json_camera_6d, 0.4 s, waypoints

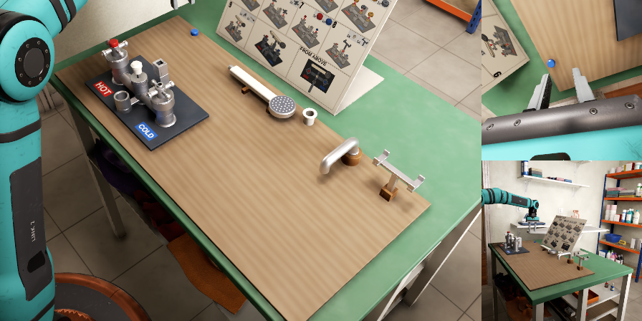R -143 -394 1175, -1 63 78, -85 40 -34, 36. Camera 790, 1 -63 -78
{"arm": {"position": [-0.143, -0.394, 1.175], "rotation": [0.527, 0.663, -0.532, -0.850, 0.402, -0.340], "gripper": 0.036}}

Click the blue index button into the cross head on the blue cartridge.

{"arm": {"position": [-0.124, -0.369, 1.244], "rotation": [0.527, 0.663, -0.531, -0.850, 0.407, -0.335], "gripper": 0.036}}
